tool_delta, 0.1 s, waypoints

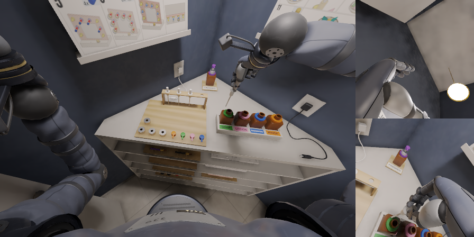R 218 282 383, 0 100 1, 27 -1 96, 1, tips 16 38 124, 24 55 126, 6 54 126, -10 43 56, -22 41 51. L -232 -43 208, 62 -70 35, 67 71 23, 96, tips 15 12 123, 21 -106 124, 4 -106 125, -13 -107 122, -28 -104 102. Camera 1393, 0 78 62, 100 0 0

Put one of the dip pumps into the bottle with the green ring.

R480488505500500501499t499507498i499495498m500496498r500499501l500500500 L500499500500500500500
